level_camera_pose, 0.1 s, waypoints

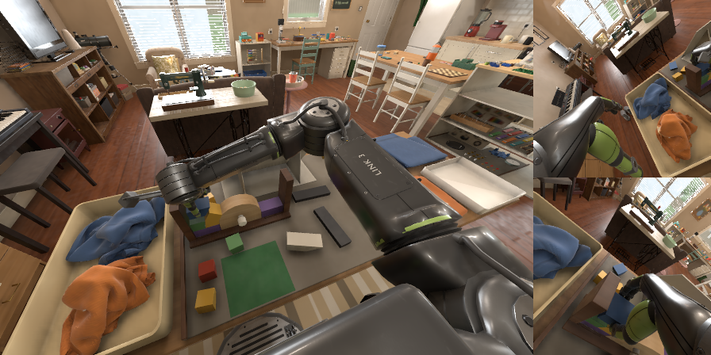R -211 443 320, 1 100 -1, -34 1 94, 40, tips 14 18 124, 23 72 125, 7 72 126, -10 43 56, -22 42 51. L -481 189 36, 0 100 0, 34 0 -94, 96, tips 15 12 123, 23 -106 124, 6 -106 125, -10 -40 66, -21 -39 60. Base. Head -20 45. Camera 1384, 0 71 71, 100 0 0
R447611330501600499466501594040t500500500i500500500m500500500r500500500l500500500 L380547259500600500534500406096t500500500i500500500m500500500r500500500l500500500 B500500500 E500500

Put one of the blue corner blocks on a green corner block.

R446614330501600500466501594025t501518496i499492499m499491498l501499500 Li499500500 E503500
